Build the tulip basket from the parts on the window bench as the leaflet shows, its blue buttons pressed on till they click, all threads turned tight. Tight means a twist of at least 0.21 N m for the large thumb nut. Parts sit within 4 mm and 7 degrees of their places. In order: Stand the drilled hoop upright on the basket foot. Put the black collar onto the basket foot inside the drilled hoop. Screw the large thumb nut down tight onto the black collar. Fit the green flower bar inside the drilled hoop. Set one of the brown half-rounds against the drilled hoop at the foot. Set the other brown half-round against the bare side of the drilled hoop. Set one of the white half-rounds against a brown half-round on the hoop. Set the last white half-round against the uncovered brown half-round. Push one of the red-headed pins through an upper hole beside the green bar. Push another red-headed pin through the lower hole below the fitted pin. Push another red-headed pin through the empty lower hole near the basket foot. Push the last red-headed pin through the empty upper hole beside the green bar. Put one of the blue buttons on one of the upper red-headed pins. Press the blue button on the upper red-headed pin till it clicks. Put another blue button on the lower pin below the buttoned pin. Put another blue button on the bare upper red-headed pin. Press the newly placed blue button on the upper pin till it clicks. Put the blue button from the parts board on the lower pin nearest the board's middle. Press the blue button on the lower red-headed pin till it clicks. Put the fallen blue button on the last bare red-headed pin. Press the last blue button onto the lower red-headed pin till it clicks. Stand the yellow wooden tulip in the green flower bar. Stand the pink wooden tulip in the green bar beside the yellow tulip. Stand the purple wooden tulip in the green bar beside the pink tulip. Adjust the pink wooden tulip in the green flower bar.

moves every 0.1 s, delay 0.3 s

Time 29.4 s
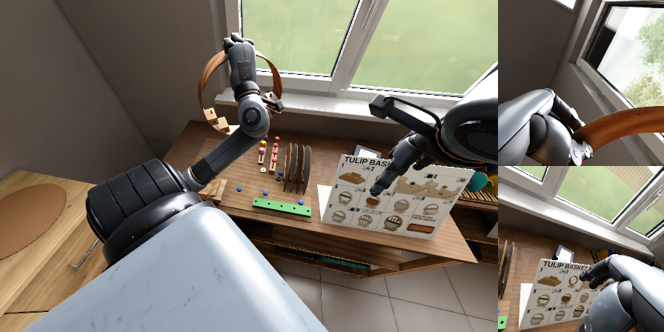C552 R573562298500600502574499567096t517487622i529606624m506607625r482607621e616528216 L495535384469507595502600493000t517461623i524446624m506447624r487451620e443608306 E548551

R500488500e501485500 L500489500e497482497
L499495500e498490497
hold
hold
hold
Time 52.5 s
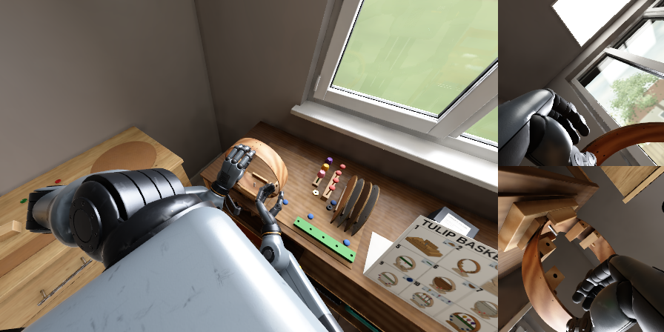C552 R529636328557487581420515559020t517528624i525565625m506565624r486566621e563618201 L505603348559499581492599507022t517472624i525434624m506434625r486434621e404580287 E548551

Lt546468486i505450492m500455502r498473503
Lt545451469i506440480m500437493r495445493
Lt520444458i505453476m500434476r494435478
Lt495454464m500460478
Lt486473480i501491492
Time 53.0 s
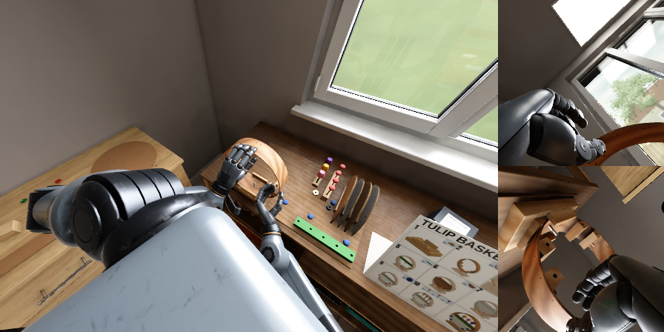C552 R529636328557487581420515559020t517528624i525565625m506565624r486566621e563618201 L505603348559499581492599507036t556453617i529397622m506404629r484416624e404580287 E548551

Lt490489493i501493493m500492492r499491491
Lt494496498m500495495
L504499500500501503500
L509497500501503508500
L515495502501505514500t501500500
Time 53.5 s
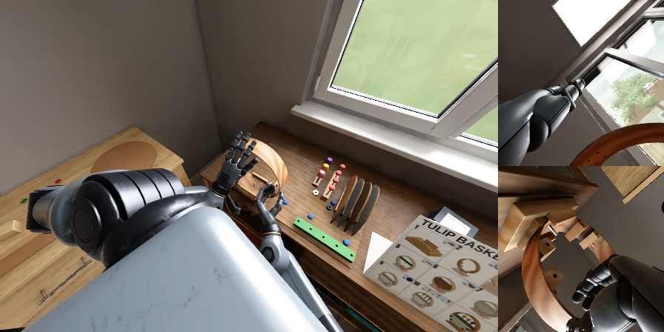C552 R529636328557487581420515559020t517528624i525565625m506565624r486566621e563618201 L505603348559499581492599507027t560398575i533359598m506350604r478357599e404580287 E548551

L521495503501506520500t501500500
L525497502502508523500
L527499500501509525500t501500500
L528500500501510526500t499500500
L528502500502510526500t499500500
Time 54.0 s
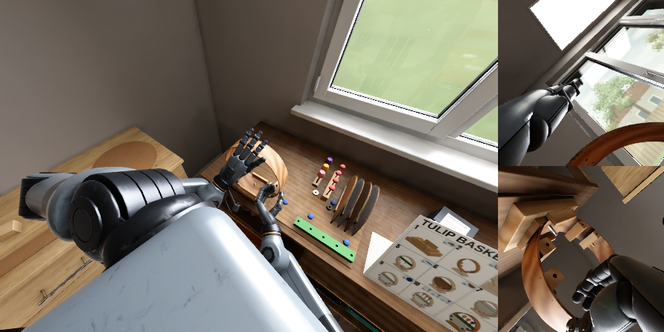C552 R529636328557487581420515559020t517528624i525565625m506565624r486566621e563618201 L513601348564513576469594511029t560397574i533357596m506347602r478356597e402569296 E548551

L528504501502510527500t499500500
L529505502501510527500t498499500e511482525
L529506503501510526500e514489525
L529507504502509526500e519497527
L529509507502509526500e520512525
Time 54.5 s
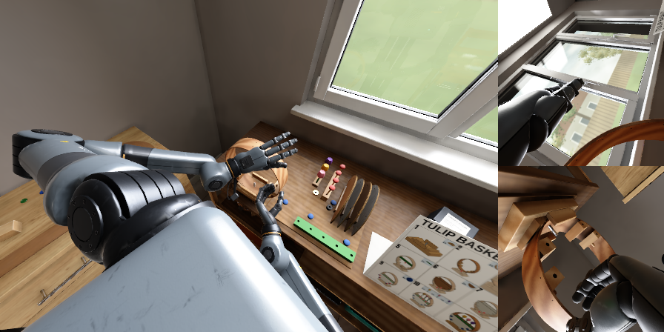C552 R529635328557487581420515559020t517528624i525565625m506565624r486566621e563618201 L528604348562543565430567523029t560398574i533357596m506347602r478356597e406556310 E548551

L529511507502510526500t499500500e523529522
L530511508502510525500e532528528
L529512510503509526500
L529513511503509527500
L528513512503509526500
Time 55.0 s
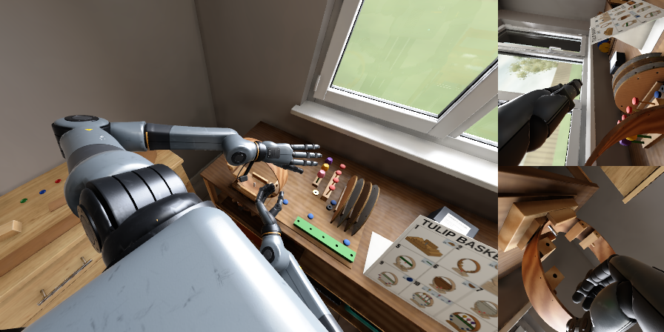C552 R529635328557487581420515559020t517528624i525565625m506565624r486566621e563618201 L544609351546567559412525540028t558397574i533357596m506347602r478356597e419564324 E548551

L528514512503509526500
L527515513503509526500
L527516513503509526500
L526518513503509526500
L526519514504508526500
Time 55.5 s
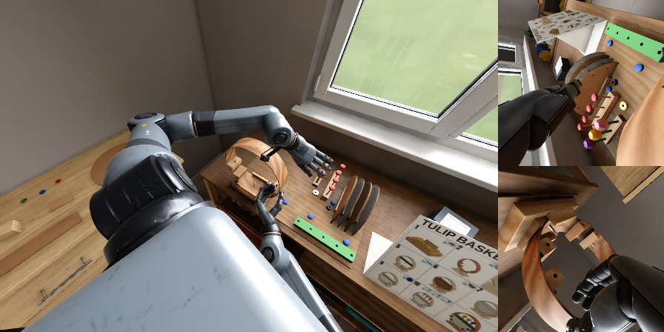C552 R529635328557487581420515559020t517528624i525565625m506565624r486566621e563618201 L558618358518579559419478554028t557397574i533357596m506347602r478356597e448572341 E548551

L525522514504508527500
L524525513503508526500
L522529512503507524500
L517531510503505519500
L510531506502503513500
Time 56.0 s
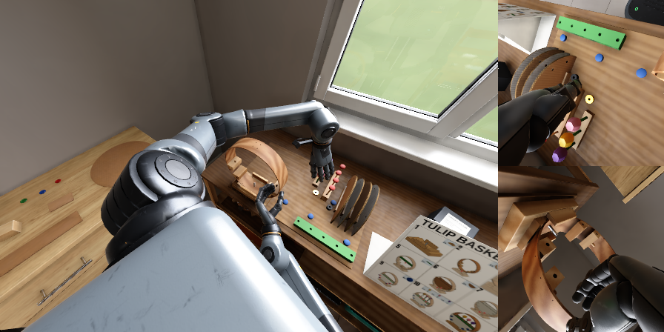C552 R529635328557487581420515559020t517528624i525565625m506565624r486566621e563618201 L571630366487576564450439562028t557397574i533357596m506347602r478356597e486573343 E548551

L504525503501502507500
hold
L499502501
hold
L500500500500500500500
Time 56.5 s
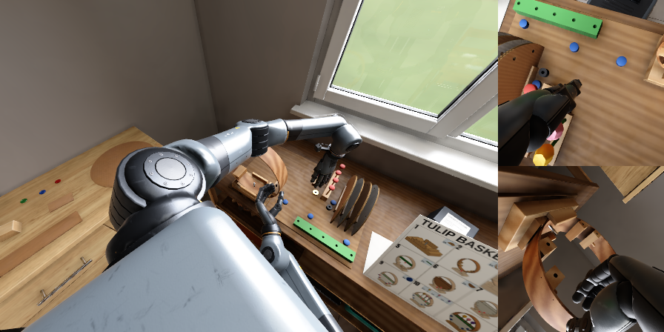C552 R529635328557487581420515559020t517528624i525565625m506565624r486566621e563618201 L577644370472567568474426562028t557397574i533357596m506347602r478356597e506574336 E548551

hold
hold
L500500500
hold
L500501500
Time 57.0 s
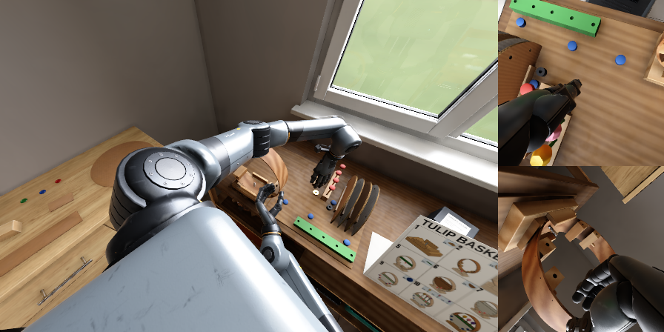C552 R529635328557487581420515559020t517528624i525565625m506565624r486566621e563618201 L577644370472567568474426562028t557397574i533357596m506347602r478356597e506574336 E548551

L501501500
hold
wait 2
L500512501
L501524502
L500524502
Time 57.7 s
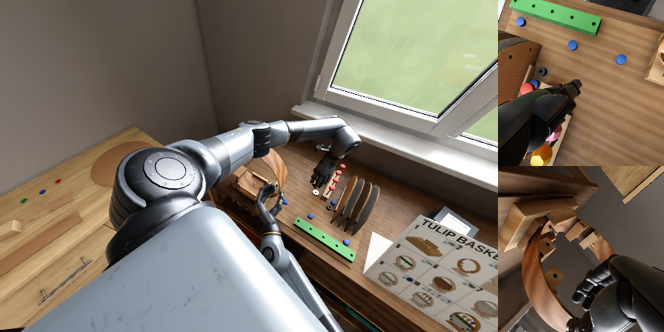C552 R529635328557487581420515559020t517528624i525565625m506565624r486566621e563618201 L578645370472567568474426562028t557397574i533357596m506347602r478356597e506574335 E548551

L500518501
L500514500
L499510499
L497506496
L494504491
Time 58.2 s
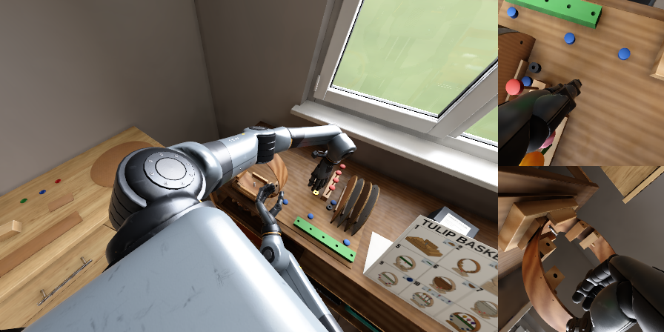C552 R529635328557487581420515559020t517528624i525565625m506565624r486566621e563618201 L578655371472567568474426562028t557397574i533357596m506347602r478356597e510577331 E548551

L490502487
L487502486m500499499
L492501491501500501500
hold
hold
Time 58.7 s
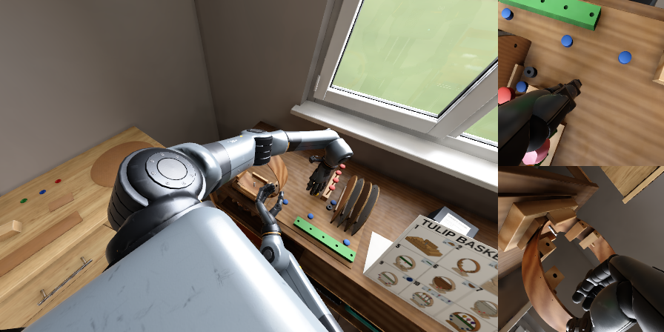C552 R529635328557487581420515559020t517528624i525565625m506565624r486566621e563618201 L575657367473568568473426562028t557397574i533357596m506347602r478356597e504580334 E548551

hold
L500488500
L500475500
L501470500
L501473500
